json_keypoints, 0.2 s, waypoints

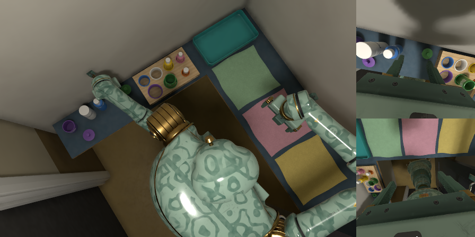R 348 5 412, 0 0 -100, 0 -100 0, 110. L -20 569 160, 4 20 -98, 98 -18 0, 59. Base. Camera -31 123 1472, 11 11 -99, 73 -68 1
{"right": {"points": [348.2, 4.9, 531.7, 348.0, 69.9, 411.8, 348.0, -60.1, 411.7]}, "left": {"points": [-24.8, 544.4, 276.9, 18.7, 561.5, 159.6, -58.9, 575.9, 159.5]}, "base": [0.0, 0.0, 0.000]}

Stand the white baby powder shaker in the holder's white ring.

{"right": {"points": [348.2, 5.0, 531.6, 348.2, 70.0, 411.6, 348.2, -60.0, 411.6]}, "left": {"points": [-69.5, 552.8, 275.6, -26.6, 570.1, 158.1, -104.2, 584.4, 158.3]}}
